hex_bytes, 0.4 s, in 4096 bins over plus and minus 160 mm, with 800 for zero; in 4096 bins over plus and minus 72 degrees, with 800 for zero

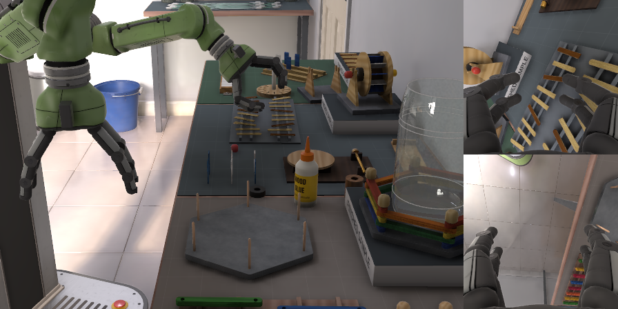R -223 374 792, 0 100 0, 99 0 11, 126, tips 18 -74 147, 18 74 147, -18 74 147, -18 -74 147. L 91 424 1362, 72 65 -25, -69 61 -39, 60, tips 18 38 138, 18 -38 138, -18 -38 138, -18 38 139. Base. Camera 503, 0 39 92, 100 1 0

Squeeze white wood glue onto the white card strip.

800800800800800800000800800800800800800800800800800800800C5E98F9447A69A86D3866800800800800800800800800800800800800800800800
